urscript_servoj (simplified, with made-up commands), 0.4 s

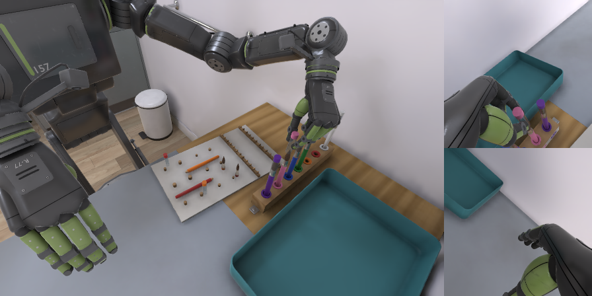R joints 73 34 -57 109 -132 99 -122, 524 -131 245, 0 0 -100, 100 0 0, 96, tips 15 -12 123, 21 106 124, 4 106 125, -13 107 122, -28 104 102. L joints 67 28 -19 52 65 -90 -19, 635 274 220, -16 -29 -94, -87 49 0, 2, tips 15 -33 124, 16 -57 125, 7 -45 63, -10 -43 56, -22 -41 51. Torso joints 426. Base. Camera 769 -98 570, -48 49 -73, 70 71 2
right: servoj([1.2677, 0.6001, -0.9889, 1.9020, -2.2971, 1.7294, -2.1328])
right: rq_move(0)
right: set_thumb([0.015, -0.012, 0.123])
right: set_index([0.021, 0.106, 0.124])
right: set_middle([0.004, 0.106, 0.125])
right: set_ring([-0.013, 0.107, 0.122])
right: set_little([-0.028, 0.104, 0.102])
left: servoj([1.1722, 0.4932, -0.3349, 0.9016, 1.1420, -1.5631, -0.3356])
left: rq_move(249)
left: set_thumb([0.015, -0.033, 0.124])
left: set_index([0.016, -0.057, 0.125])
left: set_middle([0.007, -0.045, 0.063])
left: set_ring([-0.010, -0.043, 0.056])
left: set_little([-0.022, -0.041, 0.051])
set_torso([0.426])
set_base([0.000, 0.000, 0.0000])

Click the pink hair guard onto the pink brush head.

left: servoj([1.1052, 0.4903, -0.3267, 0.8994, 1.1404, -1.5109, -0.3738])
left: rq_move(255)
left: set_thumb([0.018, -0.058, 0.114])
left: set_index([0.021, -0.032, 0.114])
left: set_ring([-0.011, -0.042, 0.056])
left: set_little([-0.021, -0.041, 0.051])
set_base([0.000, 0.000, -0.0002])
